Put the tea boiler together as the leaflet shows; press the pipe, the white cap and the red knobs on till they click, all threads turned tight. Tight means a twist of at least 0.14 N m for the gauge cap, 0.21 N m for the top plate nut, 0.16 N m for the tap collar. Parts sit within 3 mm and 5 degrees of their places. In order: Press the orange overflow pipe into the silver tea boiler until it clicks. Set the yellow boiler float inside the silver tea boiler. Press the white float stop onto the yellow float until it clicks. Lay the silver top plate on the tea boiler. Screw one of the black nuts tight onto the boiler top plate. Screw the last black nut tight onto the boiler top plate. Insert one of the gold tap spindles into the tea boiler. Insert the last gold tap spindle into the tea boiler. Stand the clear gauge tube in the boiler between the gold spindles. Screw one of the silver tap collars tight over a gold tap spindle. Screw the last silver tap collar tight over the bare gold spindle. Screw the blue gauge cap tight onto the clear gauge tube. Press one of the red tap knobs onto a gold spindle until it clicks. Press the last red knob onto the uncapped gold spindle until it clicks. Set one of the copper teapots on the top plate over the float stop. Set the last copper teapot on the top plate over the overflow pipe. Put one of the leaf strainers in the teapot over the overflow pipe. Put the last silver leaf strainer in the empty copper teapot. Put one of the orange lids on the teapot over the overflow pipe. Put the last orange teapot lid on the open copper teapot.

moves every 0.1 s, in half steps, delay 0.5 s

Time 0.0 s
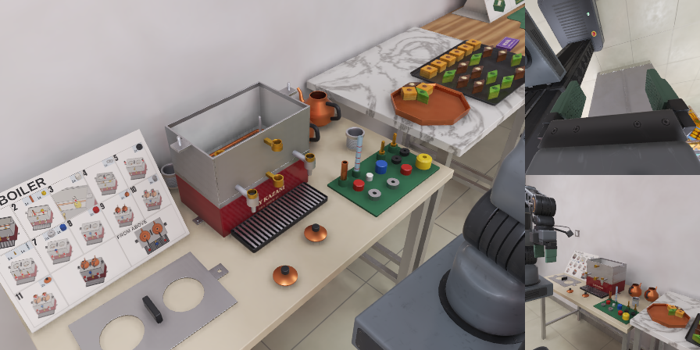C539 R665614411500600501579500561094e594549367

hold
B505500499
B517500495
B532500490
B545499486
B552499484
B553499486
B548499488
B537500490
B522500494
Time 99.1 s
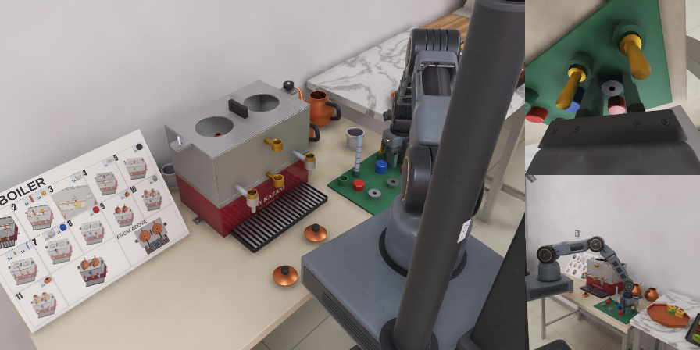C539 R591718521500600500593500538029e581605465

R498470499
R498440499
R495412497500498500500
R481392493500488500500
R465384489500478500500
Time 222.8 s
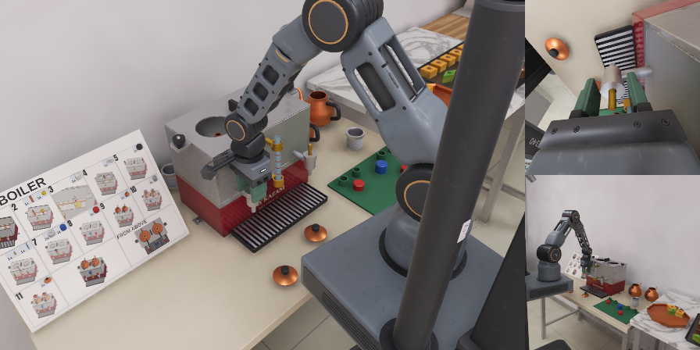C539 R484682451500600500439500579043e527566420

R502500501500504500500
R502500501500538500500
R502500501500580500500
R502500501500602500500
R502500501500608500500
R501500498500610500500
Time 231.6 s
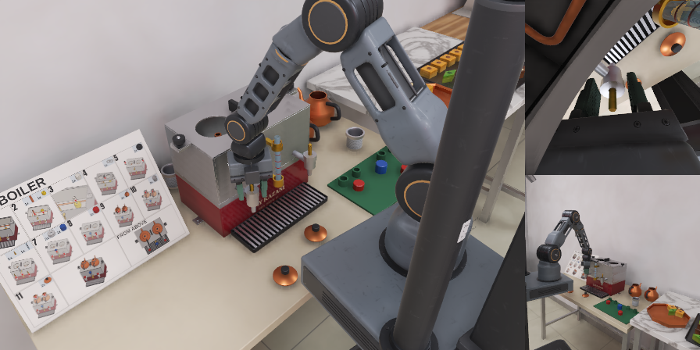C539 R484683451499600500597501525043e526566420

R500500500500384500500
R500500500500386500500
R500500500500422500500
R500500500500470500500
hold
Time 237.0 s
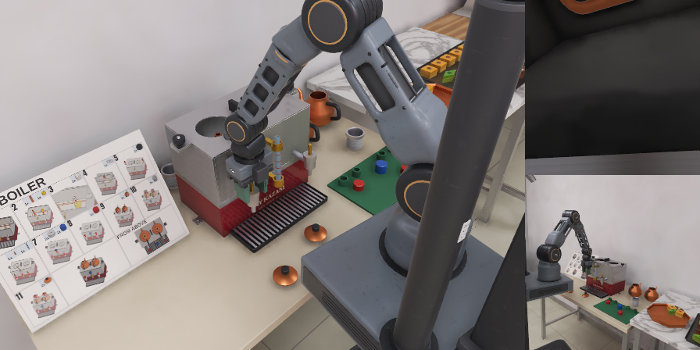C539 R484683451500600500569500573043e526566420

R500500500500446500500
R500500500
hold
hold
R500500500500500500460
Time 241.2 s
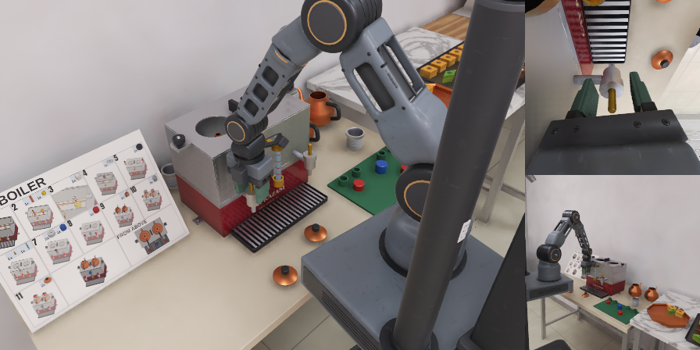C539 R484683450500600499579500438050e526566421

R563418512500482500500
R594464519500472500500
R612510522501466498500
R618536525501464498500
R615546526498464499500
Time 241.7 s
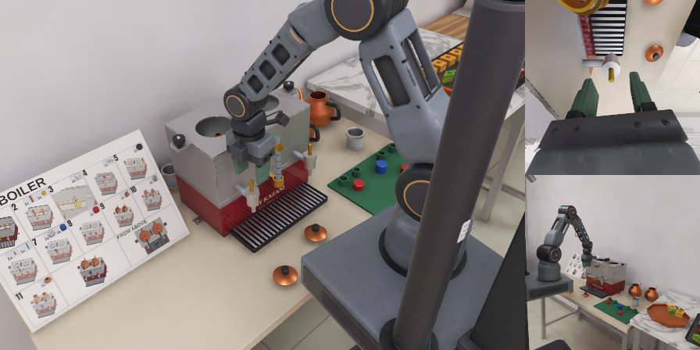C539 R486666451500600500580500440050e534559415

R615550530498466499500
R611552537501464498500
R607552546501462498500
R602552555501464498500
R596552567501464498500
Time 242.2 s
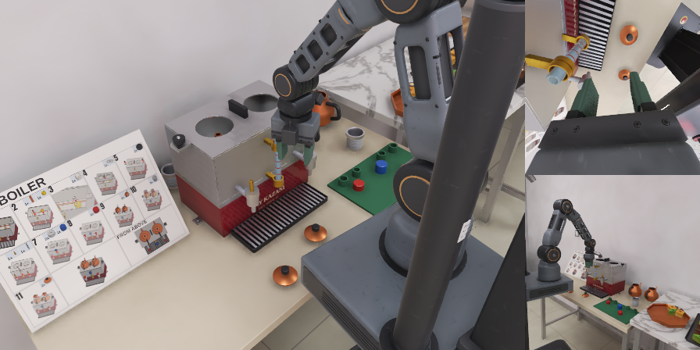C539 R513663457499600500594501465050e550552410

R590552574501462498500
R584552582500464500500
R578552590500464500500
R572550596501464498500
R569550597501466498500
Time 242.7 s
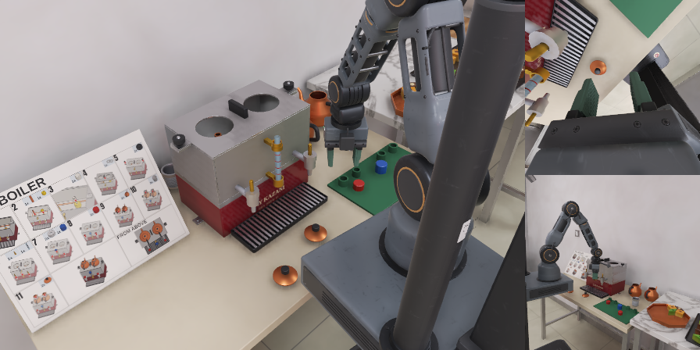C539 R542676470500600500600500498050e556555422

R568550598501466498500
R563554591503468499500
R549562570503474499500
R532562548501482498500
R515550523
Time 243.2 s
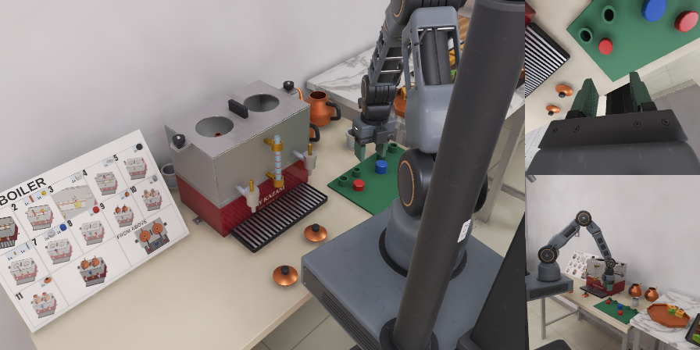C539 R563690494500600499595501532050e564568444

R505536507502498501500
R500520500
R500508500
hold
hold
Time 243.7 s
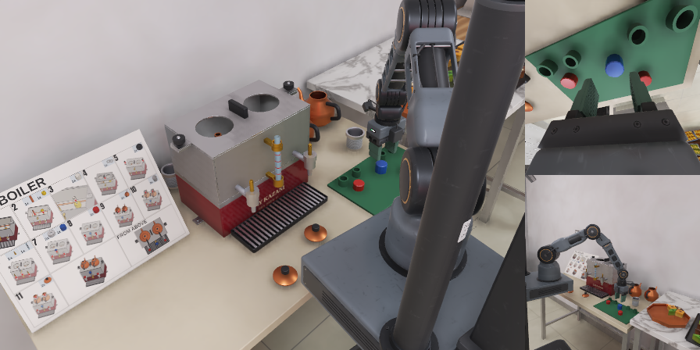C539 R576704513500600499585500553050e572587459

R500510500
R498520499
R498530499
R500534500
R500530500
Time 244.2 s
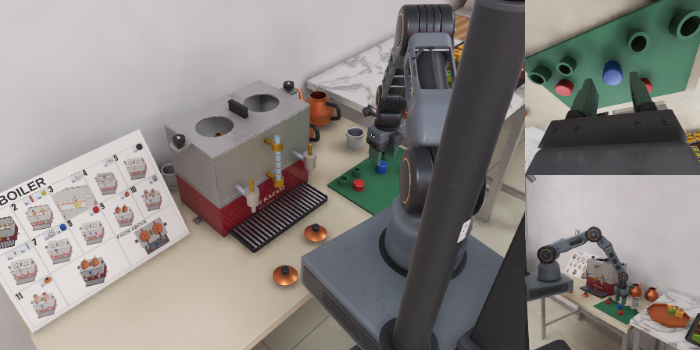C539 R577708513500600500585500553050e573591461

R500522500
R500512500
hold
hold
R500500500500500500460
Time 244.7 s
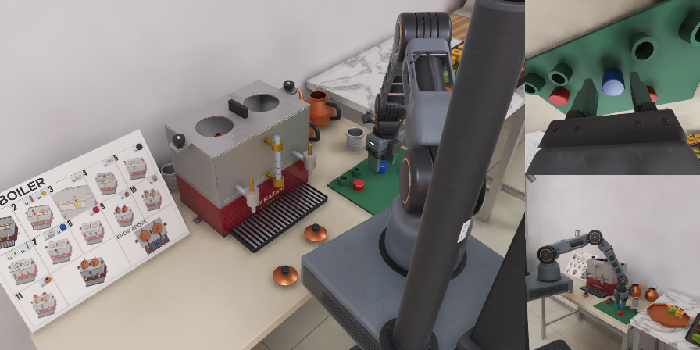C539 R576715513500600500585500553050e573596463

R500500500500500500460
R500500500500500500460
hold
hold
R500500500500500500460
R500500500500500500466
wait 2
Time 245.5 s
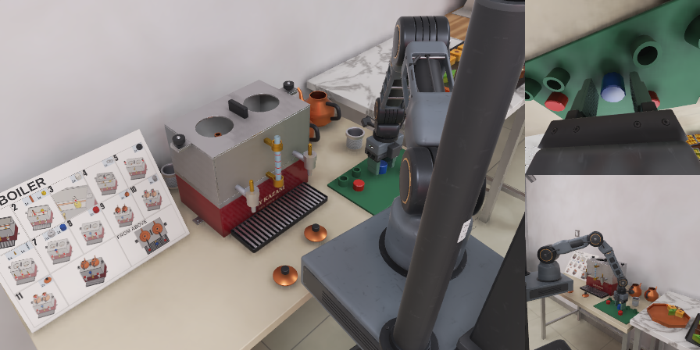C539 R576717513500600500585500553046e573598464

R500496500
R500490500
R500482500
R498470499500498500500
R488444494500486500500
R472420484498468499500
R446416470498438499500
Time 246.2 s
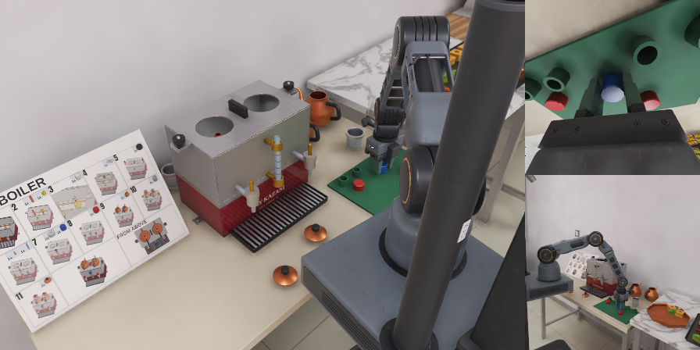C539 R576717513500600500585500553033e573598464

R425424459500414500500
R414430453500402500500
R414432453497400501500
R414434453497400501500
R414434453499400502500
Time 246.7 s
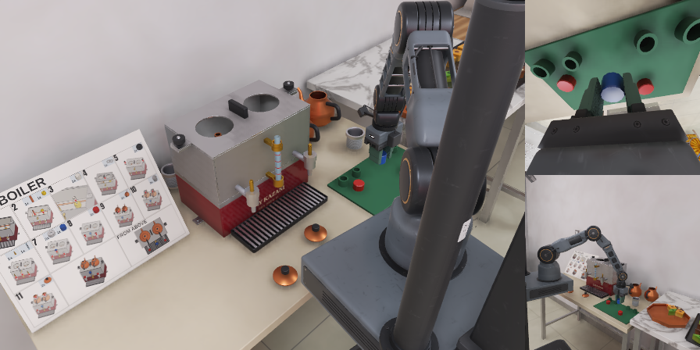C539 R574704512500600500578500563033e571587459

R414432453499400502500
R414432453498400499500
R414434453498400499500
R411434454497400501500
R413432455499400502500
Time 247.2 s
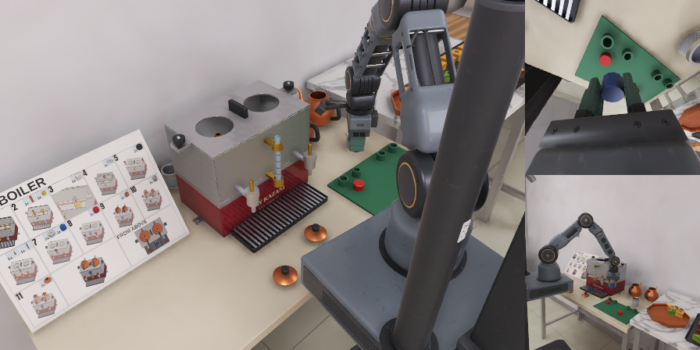C539 R551684499500600500500500600033e559570445

R413432455499400502500
R413432455497400501500
R415436456498402499500
R422454460500410500500
R432476465499424502500
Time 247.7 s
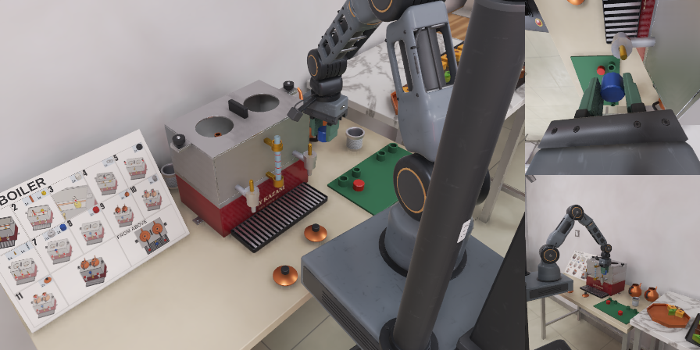C539 R527666486501600500418500557033e551559428

R460502482499456502500
R487522495499486502500
R499522502
R500510500500500500500
R500502500
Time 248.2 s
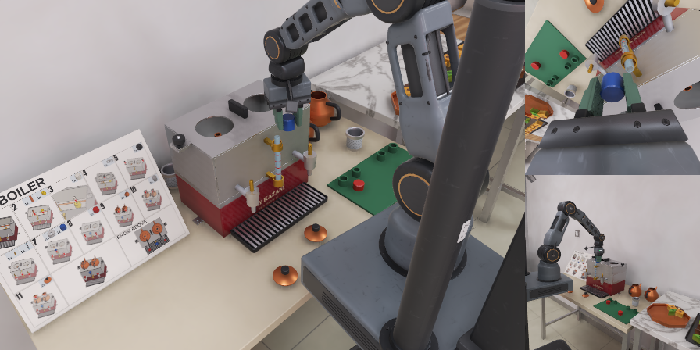C539 R504649473501600500405501469033e548554415

hold
hold
R502504501
R502506501
R502510501
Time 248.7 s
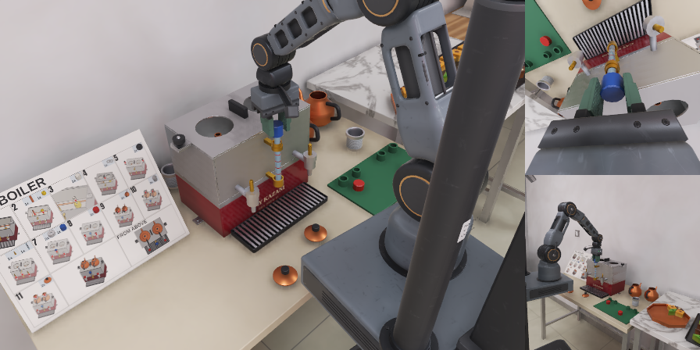C539 R499651470500600500413500450033e546555416

R500512500
R500518500
R500524500
R500520500
R500512500
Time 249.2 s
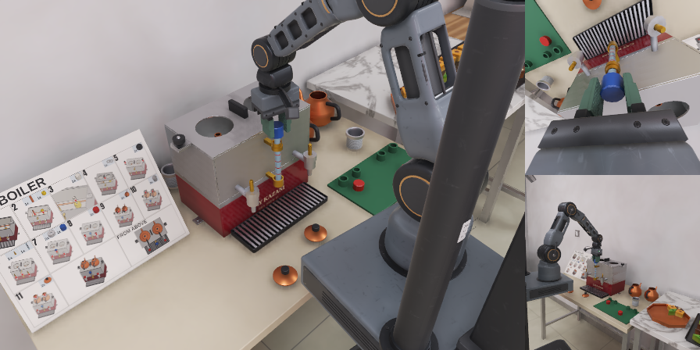C539 R499652471500600500413500450033e545555416

R500508500
R500508500
hold
hold
R499502502500544500500
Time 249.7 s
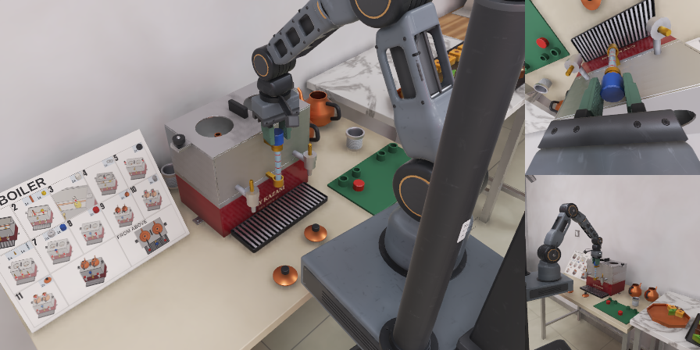C539 R500657471500600500413500450033e544557418

R499502502500586500500
R501502503500602500500
R501502503500604500500
R501502503501604498500
R501502503501606498500
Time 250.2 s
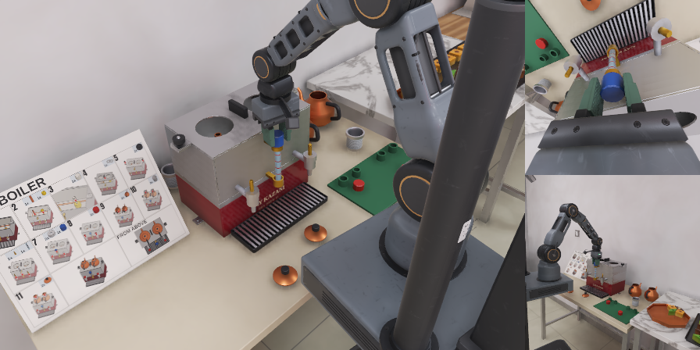C539 R500658470500600500411500454033e543557419

R502502501500606500500
R502502501501604498500
R502502501501604498500
R502502501500604500500
R504502502501604498500
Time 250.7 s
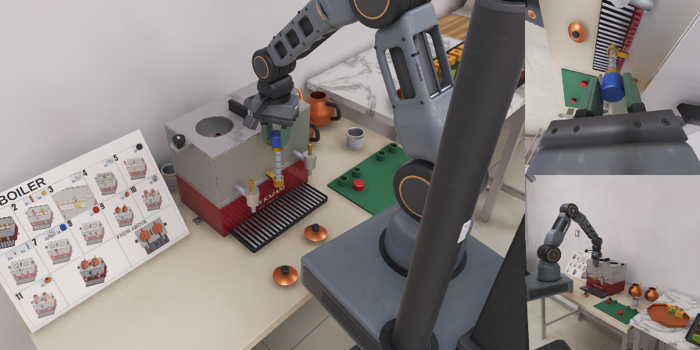C539 R499658470500600500412500547033e543557419

R504502502501604498500
R503502499500604500500
R503502499501604498500
R503502499501604498500
R503502499501606498500
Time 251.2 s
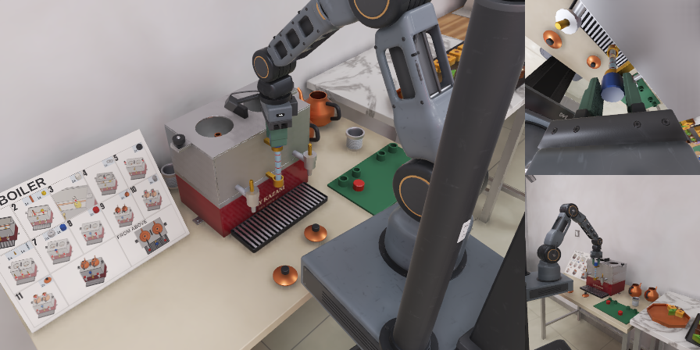C539 R499658471499600500490500600033e543557419

R503502499501606498500
R503502499501604498500
R503502499501604498500
R503502499500604500500
R501502498500602500500
